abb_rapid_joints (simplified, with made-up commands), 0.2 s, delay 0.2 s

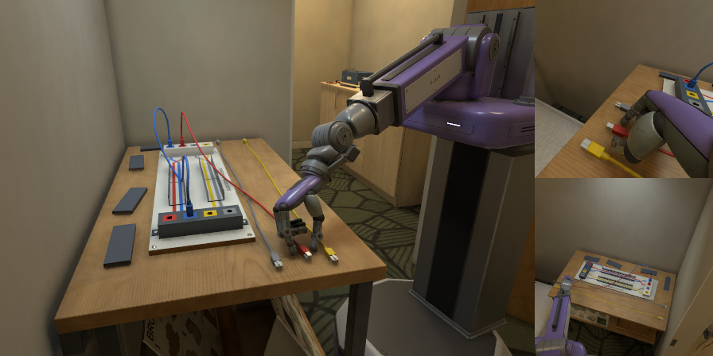R joints -15 71 42 21 -27 15, 649 233 3, 4 49 -87, 100 -9 0, 10, tips 15 27 122, 16 69 122, 6 36 87, -9 31 78, -18 32 70. Torso joints 689. Base. Camera 941 727 349, -38 -86 -35, -91 41 0
MoveAbsJ [-15.2,71.3,42.1,21.0,-27.4,15.4], v10, fine, tool0;
g_MoveTo 10.0;
Set_thumb [15.2,27.5,121.6];
Set_index [15.5,68.6,122.5];
Set_middle [6.1,36.3,86.8];
Set_ring [-8.9,31.4,78.2];
Set_little [-18.2,32.2,69.9];
Set_torso [689.5];
Set_base [0.0,0.0,0.0];

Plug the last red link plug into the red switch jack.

g_MoveTo 2.5;
Set_thumb [15.2,34.5,121.6];
Set_index [14.5,67.5,122.5];
Set_ring [-9.1,31.4,77.2];
Set_little [-18.0,32.5,70.6];
